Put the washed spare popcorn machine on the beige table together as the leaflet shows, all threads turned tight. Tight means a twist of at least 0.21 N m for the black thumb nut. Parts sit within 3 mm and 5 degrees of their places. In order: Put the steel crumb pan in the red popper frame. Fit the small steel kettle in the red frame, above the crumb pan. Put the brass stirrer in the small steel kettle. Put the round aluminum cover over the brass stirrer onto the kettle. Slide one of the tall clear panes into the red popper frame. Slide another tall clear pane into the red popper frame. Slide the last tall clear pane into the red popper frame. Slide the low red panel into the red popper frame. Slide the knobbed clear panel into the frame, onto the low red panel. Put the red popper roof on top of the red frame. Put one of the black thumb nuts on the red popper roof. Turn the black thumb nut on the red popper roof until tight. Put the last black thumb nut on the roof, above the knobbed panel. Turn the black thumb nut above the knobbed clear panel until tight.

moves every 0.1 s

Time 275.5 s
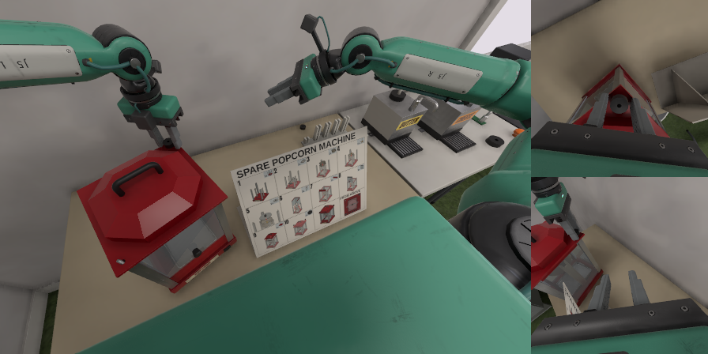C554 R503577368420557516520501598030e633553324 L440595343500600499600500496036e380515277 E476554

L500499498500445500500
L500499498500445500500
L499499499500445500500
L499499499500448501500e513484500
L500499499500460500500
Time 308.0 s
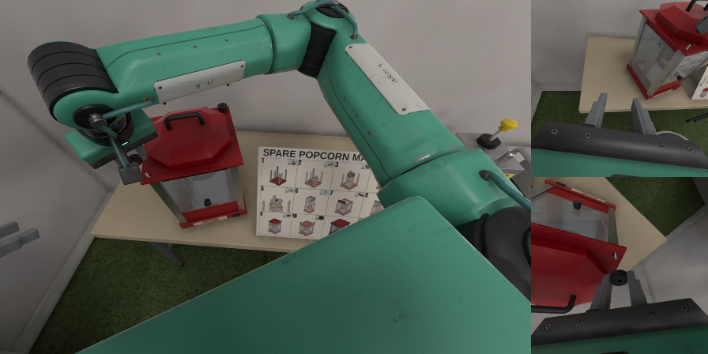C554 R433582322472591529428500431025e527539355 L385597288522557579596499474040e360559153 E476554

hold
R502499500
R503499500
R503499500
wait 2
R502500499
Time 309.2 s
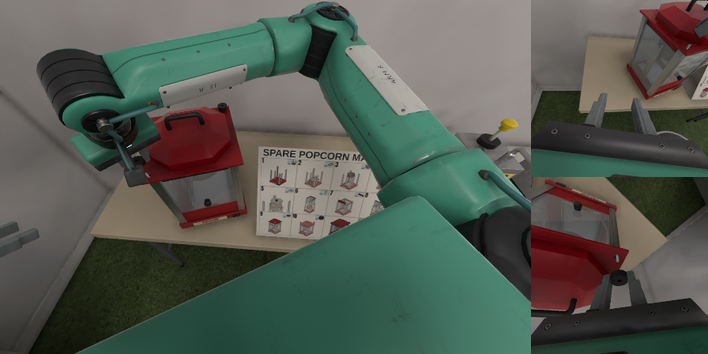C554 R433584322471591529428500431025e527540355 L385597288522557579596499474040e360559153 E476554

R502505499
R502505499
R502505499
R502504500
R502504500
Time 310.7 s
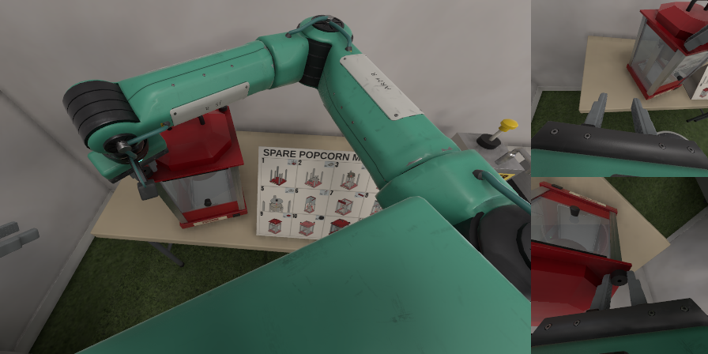C554 R434593322471591529428500431025e527544356 L385597288522557579596499474040e361559153 E476554

hold
hold
R502502499494500494511
R503502498489500488500
R502501499487500487500
R502500498486500487500
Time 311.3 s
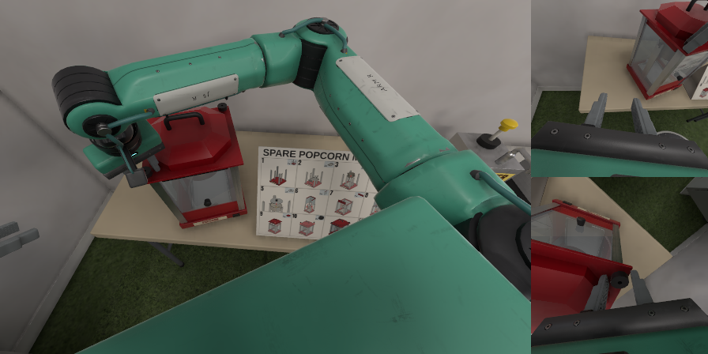C554 R434594322484597517428500430036e525545355 L385597288522558579596499474040e360559153 E476554

R503500499486500487500
R502500499488500488500
R502500499493500493500
hold
hold
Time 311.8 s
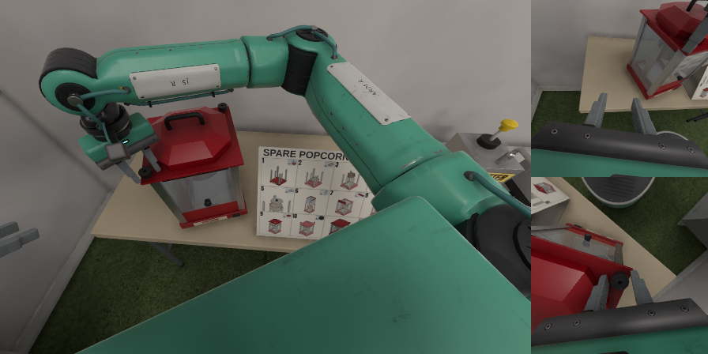C554 R434594321500600500428500430036e521547353 L385597288522557579596499474040e361559153 E476554

R502499499500500500464
R501499499
hold
hold
R501499500500501500500
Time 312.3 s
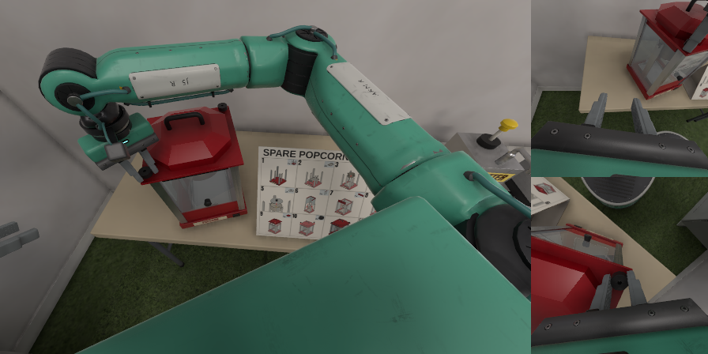C554 R434594321500600500428500430025e521547353 L385597288522557579596499474040e361559153 E476554

R501499500500508500500
R502499500500518500500
R502499500500533500500
R502499500501545499500
R502499500501550499500
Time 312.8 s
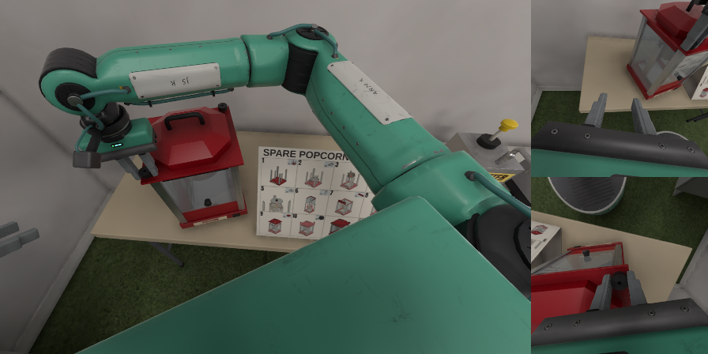C554 R434594321500600500402500478025e521547353 L385597288522557579596499474040e361559153 E476554

R502499500500551499500
R502499500500552499500
R502499500500552499500
R502499500500552499500
R502499500500552499500
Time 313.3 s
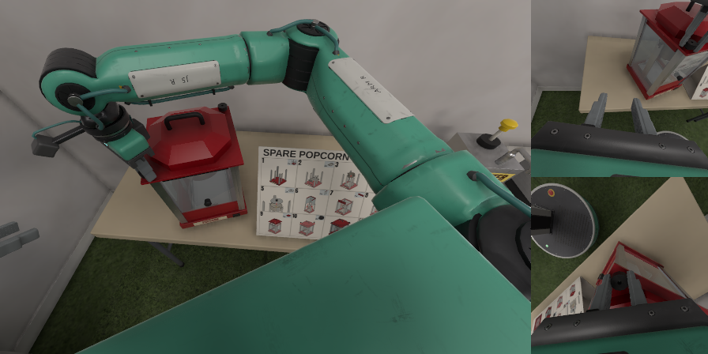C554 R434594321500600500420500560025e521545353 L385597288522557579596499474040e361559153 E476554

R502500500500552499500
R502500500500552499500
R502500500500552499500
R502500500500552499500
R502500500500552499500
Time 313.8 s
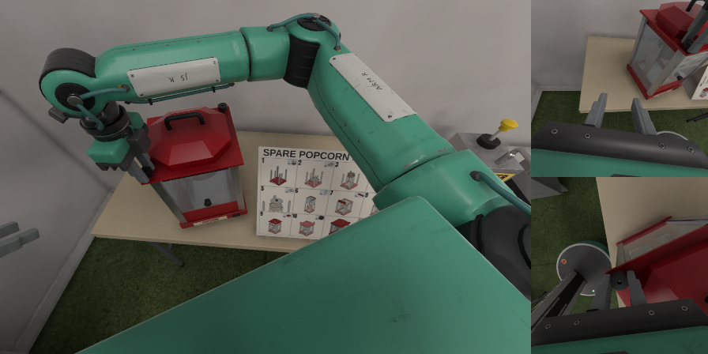C554 R434594321500600500514500599025e521543353 L385597288522557579596499474040e361559153 E476554

R502500500500552499500e498491498
R502500500500553499500
R502500500500552499500
R502500500501551499500
R502500500501552499500
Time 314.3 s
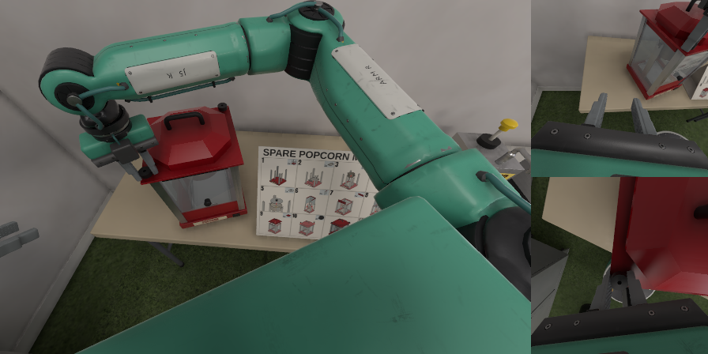C554 R434594321500600500589500545025e521539353 L385597288522557579596499474040e360559153 E476554

R502500500500552499500
R502500500500552499500
R502500500501552499500
R502500500500552499500
R502500500500552499500
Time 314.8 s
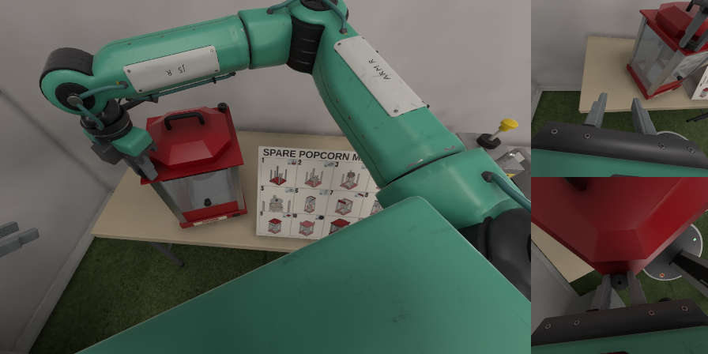C554 R434594321500600500588500452025e522535352 L385597288522557579596499474040e360559153 E476554

R502500500500548499500
R502500500500531499500
hold
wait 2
R502499500500500500500
hold
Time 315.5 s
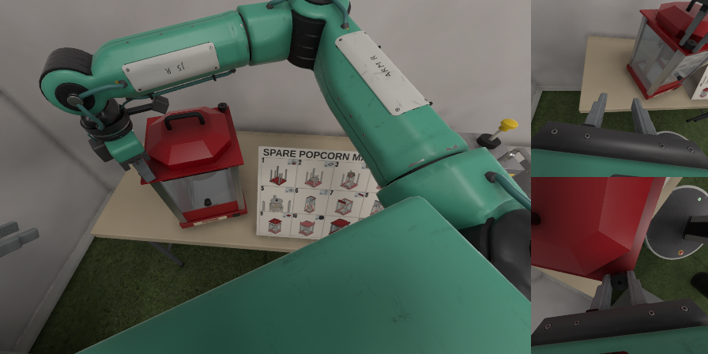C554 R434594321500600500564500423025e522533352 L385597288522557579596499474040e361559153 E476554

hold
hold
R502500500500491500511
R502500500500480499500
R502500500500465499500
R502500500500452500500
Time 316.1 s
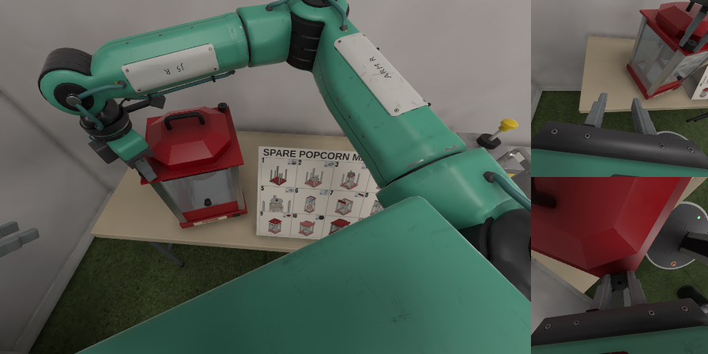C554 R434594321501600500577499437025e522534352 L385597288522557579596499474040e361559153 E476554

R502500500499446500500
R501499499499444500500
R501499499500444500500
R501499499500445501500
R501499498500446501500
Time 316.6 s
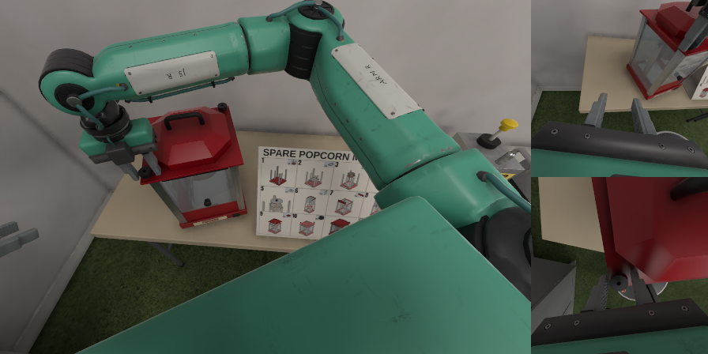C554 R434595321501600500591500541036e521539353 L385597288522557579596499474040e361559153 E476554

R502499499500446500500
R502499500500445500500
R501499500499445500500
R501499499499445500500
R501499499500445501500
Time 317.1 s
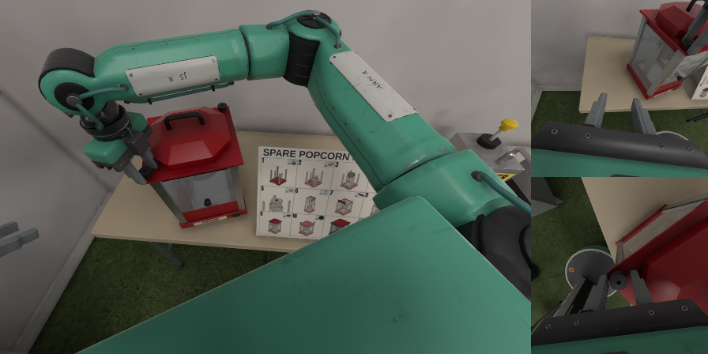C554 R434594321501600500513500599036e521542353 L385597288522557579596499474040e361559153 E476554

R501499499500446501500
R502499500500446500500
R501499500500445500500
R501499499499445500500
R502499499499445500500
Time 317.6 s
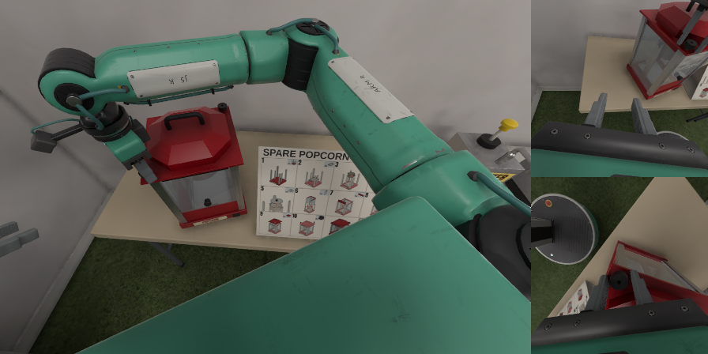C554 R434594321501600500423501563036e521545353 L385597288522557579596499474040e361559153 E476554

R502499499500446500500
R501499499500446501500
R501499499499445501500
R501500500500445500500
R502500500500448500500
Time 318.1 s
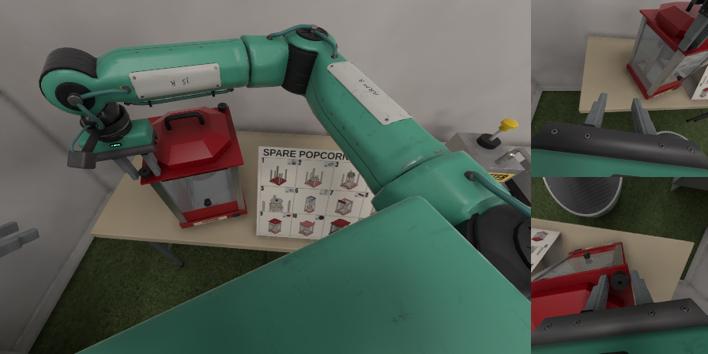C554 R434594321500600500405500467036e521547353 L385597288522557579596499474040e361559153 E476554

R502499499500460500500
R502499500500476500464
R501499500500495500500
R501499499500513500500
R502499500500532500500
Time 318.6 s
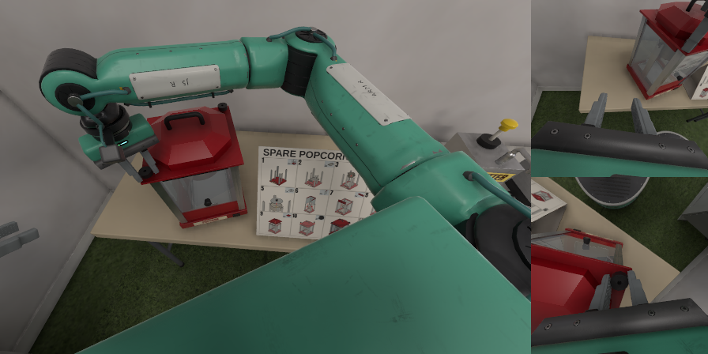C554 R434594321501600500420500440027e521548354 L385597288522557579596499474040e361559153 E476554

R502499500500546500500
R502499500501551500500
R502499500501552500500e499492499
R502499500500552500500
R502499500500552499500
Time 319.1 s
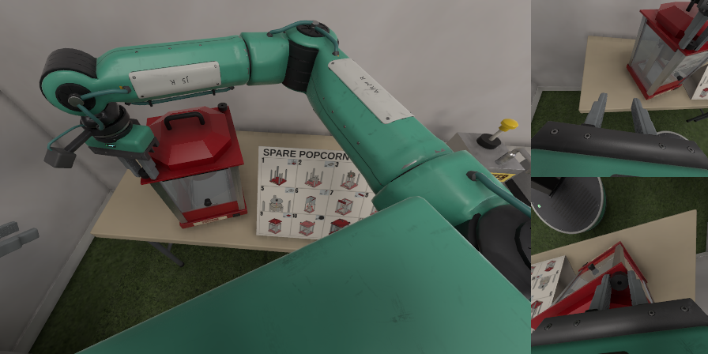C554 R434594321500600500401500517027e521545353 L385597288522557579596499474040e361559153 E476554

R502499500500552499500
R502499500500552499500
R502499500501552499500
R502499500500552499500
R502499500500552500500
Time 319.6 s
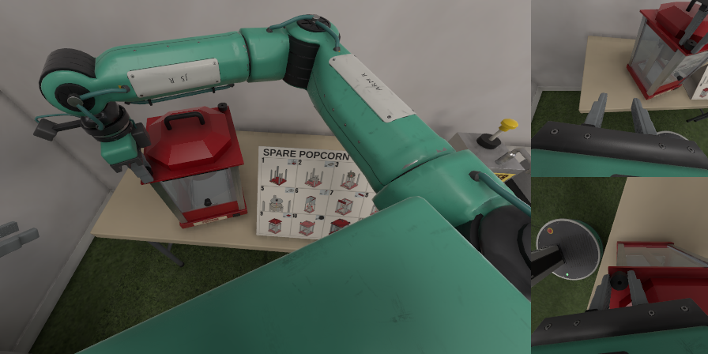C554 R434594321500600500467500594027e521543353 L385597288522557579596499474040e361559153 E476554

R502499500500552500500
R502499500500551500500
R502500500500552499500
R502500500500552499500
R502500500501552500500
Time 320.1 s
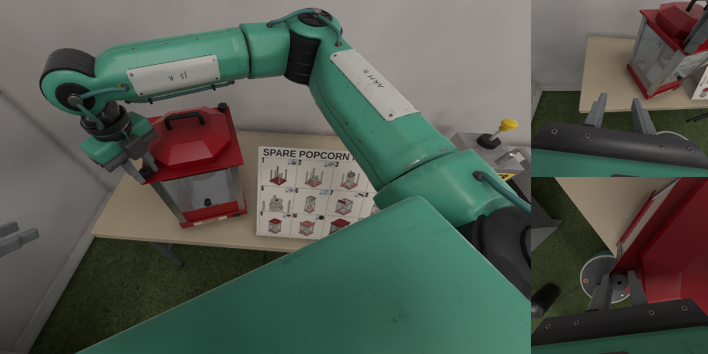C554 R434595321500600499551500586027e521541353 L385597288522557579596499474040e361559153 E476554

R502500500501552500500
R502500500501551499500
R502500500501551499500
R502500500500552499500
R502500500500552499500
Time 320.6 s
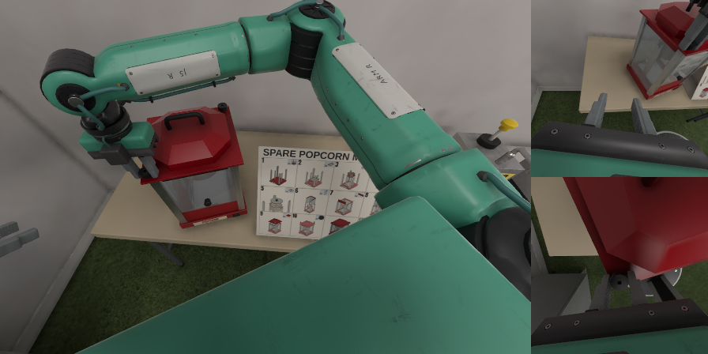C554 R434595321500600500600500498027e522538353 L385597288522557579596499474040e361559153 E476554

R502500500500552499500
R502500500501552499500
R502500500500549499500
R502500500500530499500
R502500500500511499500
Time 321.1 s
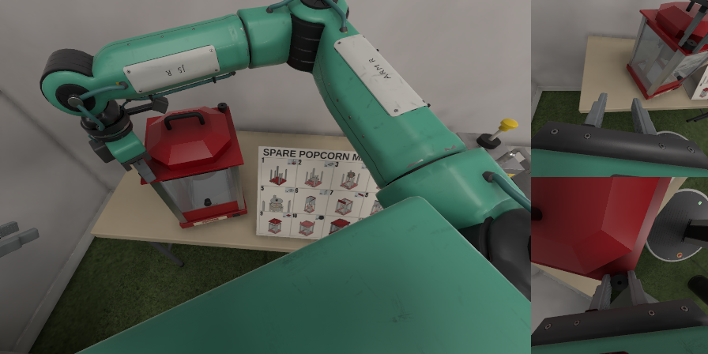C554 R434595321500600500567500426027e522534352 L385597288522557579596499474040e361559153 E476554

hold
hold
R502500500500492500510
R502500500500481500509
R502500500500465499500
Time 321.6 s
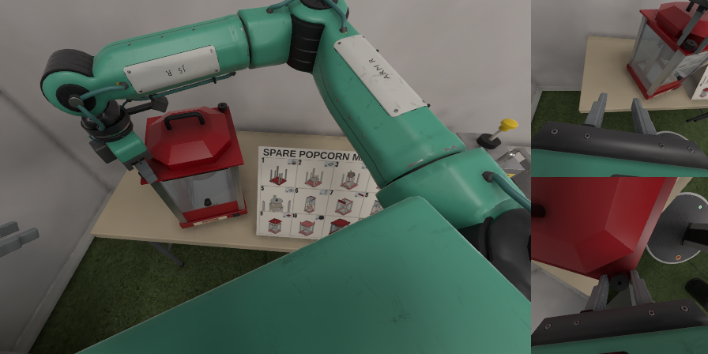C554 R434595321500600500573500432036e522535352 L385597288522557579596499474040e361559153 E476554

R501499499500452500500
R501499498500447500500
R502498499500446500500
R501499499499445500500
R501499500499445500500
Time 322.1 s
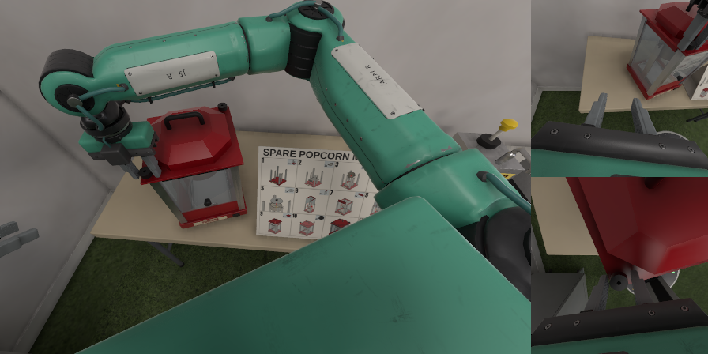C554 R434595321501600500598499521036e521539353 L385597288522557579596499474040e361559153 E476554

R501499500500445501500
R501499500500446501500
R502499499500445500500
R502499499500445500500
R501499499499446500500
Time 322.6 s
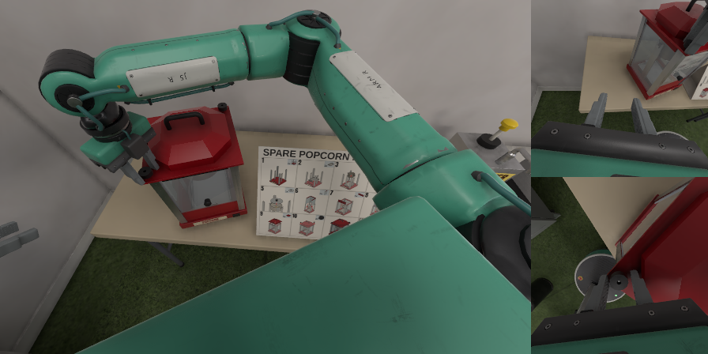C554 R434595321501600500533500594036e521542353 L385597288522557579596499474040e361559153 E476554

R501499500499446500500
R501499499500445501500
R502499499500445501500
R502499499499445500500
R501500500499446500500
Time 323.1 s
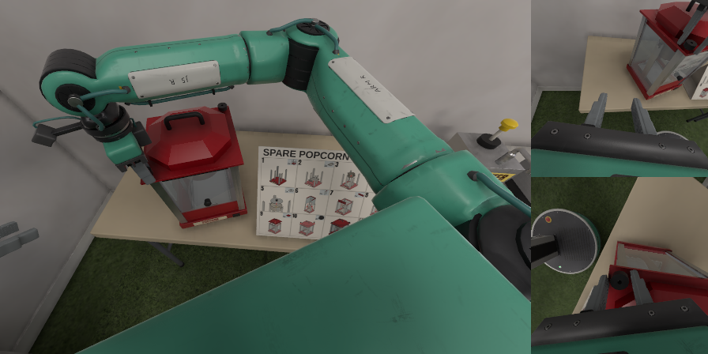C554 R434595321501600500445500583036e521545353 L385597288522557579596499474040e361559153 E476554

R501500500500446500500
R501499499500445501500
R501499499500445501500
R502499500500446500500
R502499499500445500500
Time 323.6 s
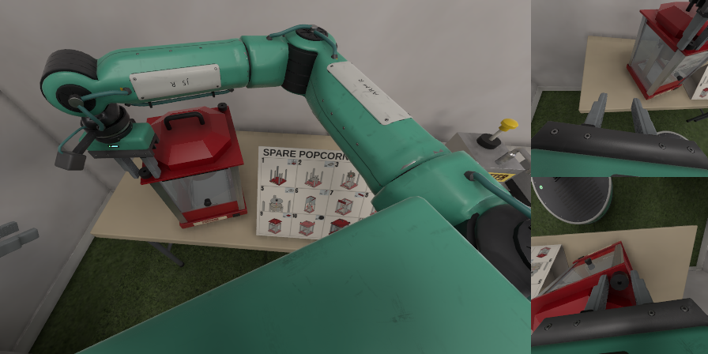C554 R434595321500600500401500488036e521547353 L385597288522557579596499474040e361559153 E476554

R501499499500447500500
R501499499500460500500
R502499500500475500464
R502499500500496500500
R502499500500514500500
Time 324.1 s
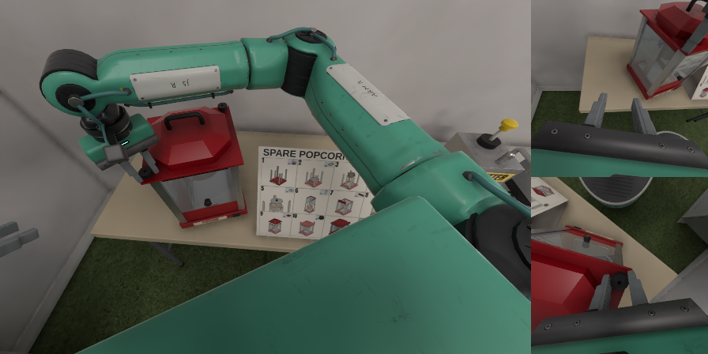C554 R434595321500600500424500434027e521548353 L385597288522557579596499474040e361559153 E476554

R502499500500532500500
R502499500500545500500e498495499
R502499500500551500500
R502499500500552500500
R502499500500552499500
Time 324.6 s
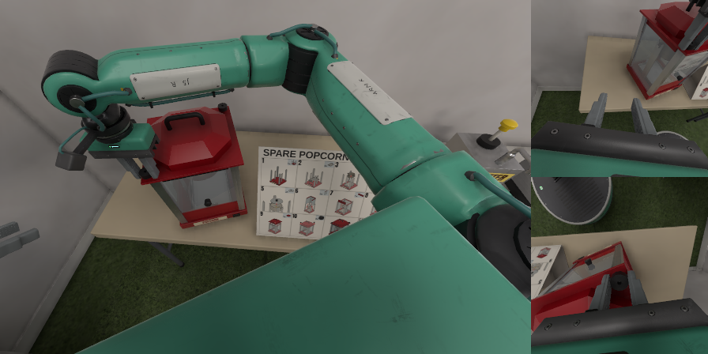C554 R434595321500600500400500507027e521547354 L385597288522557579596499474040e361559153 E476554

R502499500500552499500
R502499500500552499500
R502499500500552499500
R502499500500551499500
R502500500501551499500
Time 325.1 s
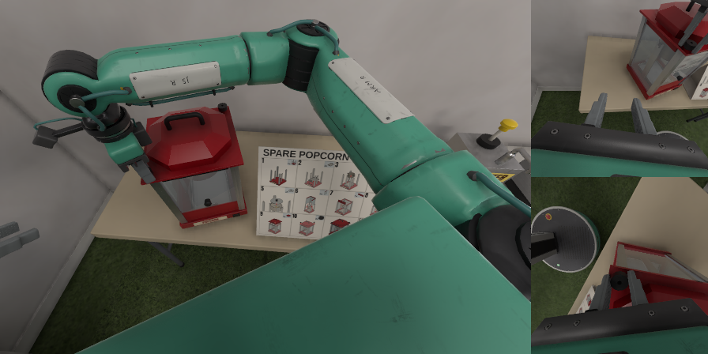C554 R434595321500600500441500581027e521545354 L385597288522557579596499474040e361559153 E476554

R502500500501552499500
R502500500500552500500
R502500500500552500500
R502500500500552500500e498491498
R502500500501551500500
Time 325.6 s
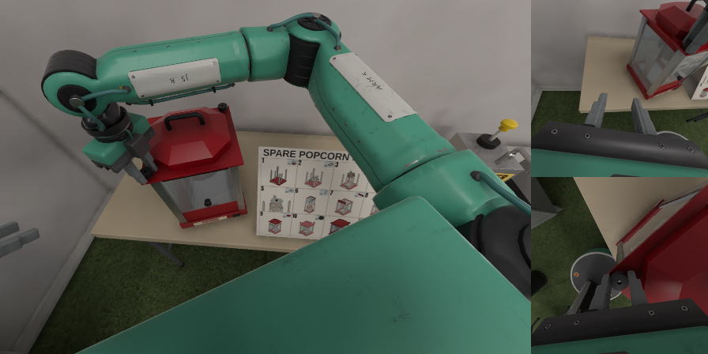C554 R434595321500600499542500591027e521542353 L385597288522557579596499474040e361559153 E476554

R502500500501552499500
R502500500500552499500
R502500500501552499500
R502500500501552499500
R502500500501552499500
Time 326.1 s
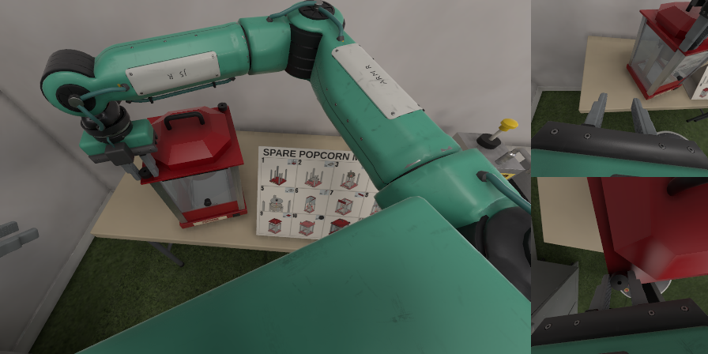C554 R434595321500600500596500527027e522538353 L385596288522557579596499474040e361559153 E476554

R502500500501552499500
R502500500500552499500
R502500500500552499500
R502500500500548499500
R502500500500530499500
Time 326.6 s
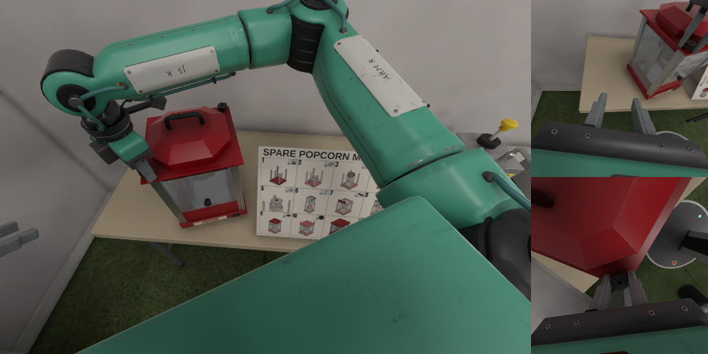C554 R434595321500600500572500430027e522534352 L385597288522557579596499474040e361559153 E476554

R502500500500511499500
hold
hold
R502500500500492499510
R502500500500481499509
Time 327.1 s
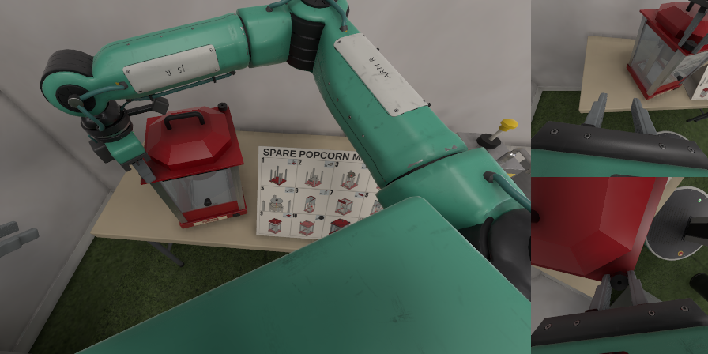C554 R434595321500600500567500426030e522534352 L385597288522557579596499474040e361559153 E476554

R502500500500465500500
R502499499500452500500
R501499499500447500500
R501499499500446500500
R501499499500446500500
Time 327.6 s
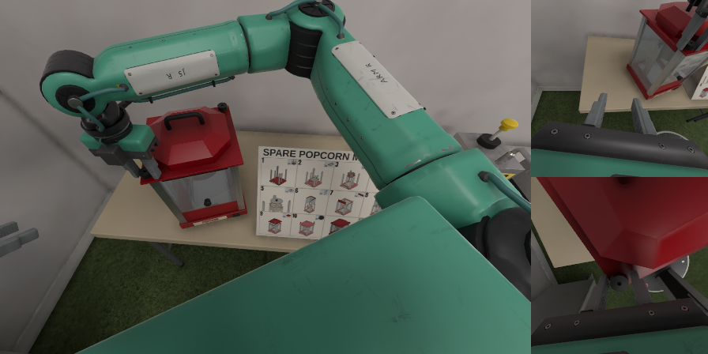C554 R434595321501600500600499501036e521537352 L385596288522557579596499474040e361559153 E476554

R501499499499446500500
R501499499499446500500
R502499500500446501500
R502499500500445501500
R501499499499445500500
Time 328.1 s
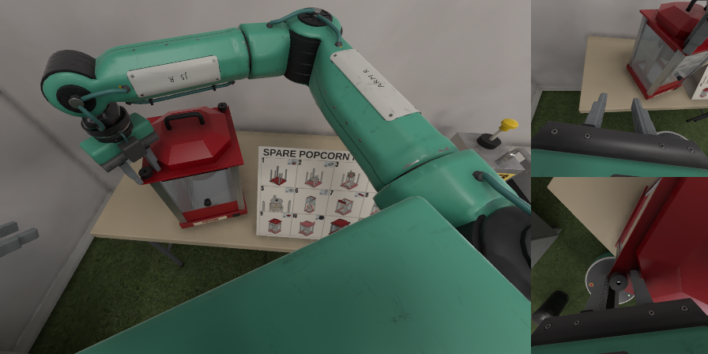C554 R435595321501600500552500585036e521541353 L385596288522557579596499474040e361559153 E476554

R501499499499446500500
R501499499500446501500
R502499500500446501500
R502499500500446500500
R501499499500445500500
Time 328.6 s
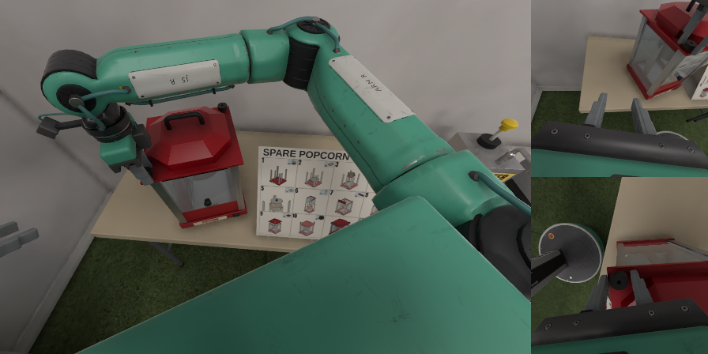C554 R434595321501600500465500594036e521544353 L385597288522557579596499474040e361559153 E476554

R501499499500446500500
R502499499499446500500
R502499500499446500500
R501500500500446501500
R501500499500446501500
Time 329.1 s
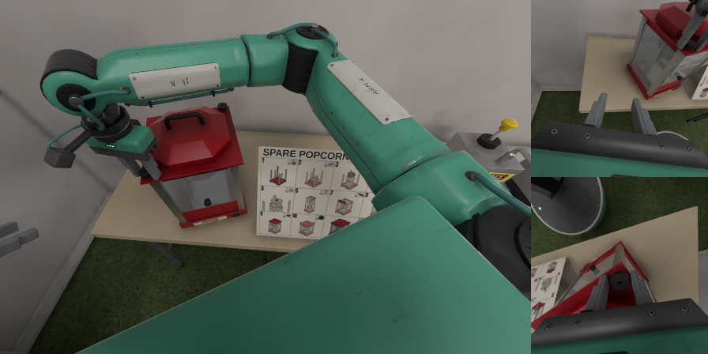C554 R434595321501600500400501510036e521547353 L385597288522557579596499474040e361559153 E476554

R501499499500445500500
R501499499500445500500
R501499499500446500500
R502499500500446500500
R502499500500446500500
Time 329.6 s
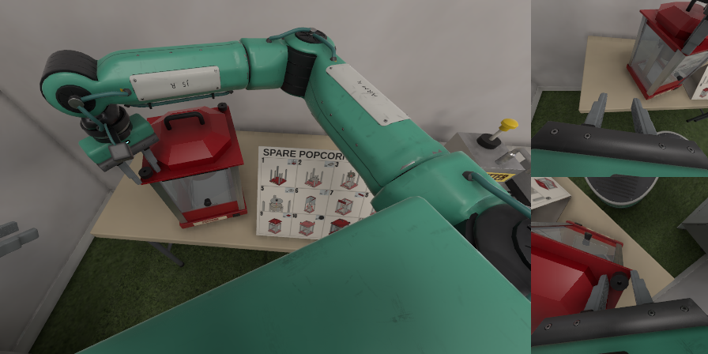C554 R434595321501600500439500420036e521548353 L385597288522557579596499474040e361559153 E476554

R502499499500448500500
R501499499500460500500
R501499499500476500464
R501499500500495500500
R501499500500513500500
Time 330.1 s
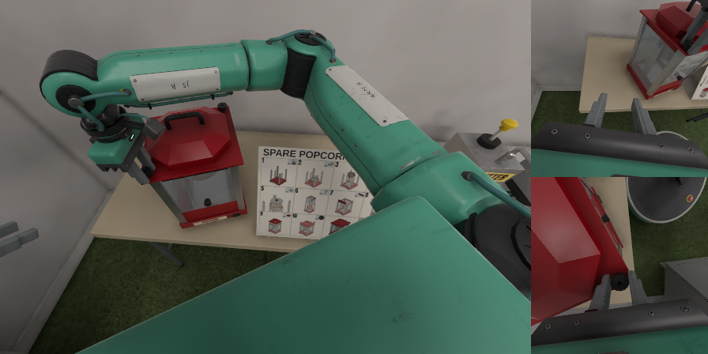C554 R434595321501600500493500400027e520549353 L385597288522557579596499474040e361559153 E476554

R501499500500533500500
R501499500500546500500
R501499500500551500500
R502499500500552500500
R502499500501552500500
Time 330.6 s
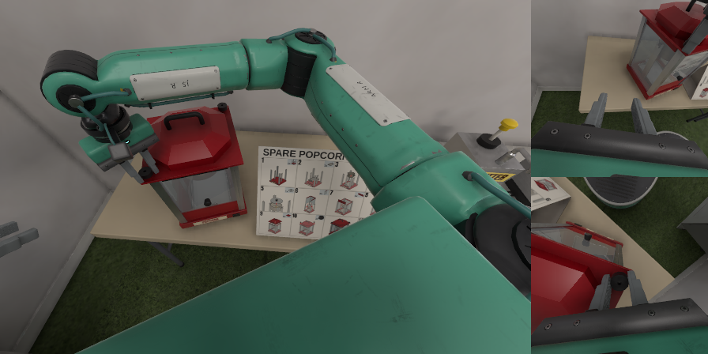C554 R434595321501600500431500428027e520548354 L385596288522557579596499474040e360559153 E476554

R502499500501553500500
R502499500500553500500
R502499500500552499500e499493499
R502499500501552499500
R502499500501552499500
